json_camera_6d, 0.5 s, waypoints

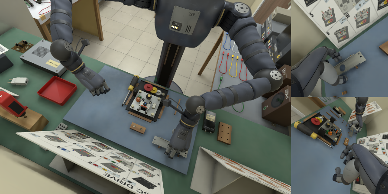R -212 -29 706, -10 54 84, 91 39 -14, 17, tips 17 25 107, 17 70 108, 6 43 74, -10 40 66, -21 39 60. L 110 211 682, -11 56 82, 37 -74 56, 55, tips 15 -12 124, 24 -82 125, 6 -82 126, -10 -40 66, -21 -39 60. Camera 708, 10 -53 -84
{"right": {"position": [-0.212, -0.029, 0.706], "rotation": [0.404, -0.746, 0.529, 0.909, 0.393, -0.140], "gripper": 0.017, "thumb": [0.017, 0.025, 0.107], "index": [0.017, 0.070, 0.108], "middle": [0.006, 0.043, 0.074], "ring": [-0.010, 0.040, 0.066], "little": [-0.021, 0.039, 0.060]}, "left": {"position": [0.110, 0.211, 0.682], "rotation": [-0.921, -0.370, 0.123, 0.373, -0.744, 0.555], "gripper": 0.055, "thumb": [0.015, -0.012, 0.124], "index": [0.024, -0.082, 0.125], "middle": [0.006, -0.082, 0.126], "ring": [-0.010, -0.040, 0.066], "little": [-0.021, -0.039, 0.060]}}

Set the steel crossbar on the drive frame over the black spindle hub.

{"right": {"position": [-0.212, -0.029, 0.706], "rotation": [0.404, -0.746, 0.529, 0.909, 0.393, -0.140], "gripper": 0.017, "thumb": [0.017, 0.025, 0.106], "index": [0.017, 0.070, 0.107], "middle": [0.006, 0.043, 0.074], "ring": [-0.010, 0.040, 0.066], "little": [-0.022, 0.040, 0.059]}, "left": {"position": [0.110, 0.214, 0.686], "rotation": [-0.916, -0.379, 0.131, 0.385, -0.740, 0.551], "gripper": 0.038, "thumb": [0.015, -0.020, 0.124], "index": [0.024, -0.072, 0.125], "middle": [0.006, -0.072, 0.126], "ring": [-0.010, -0.040, 0.066], "little": [-0.021, -0.039, 0.059]}}
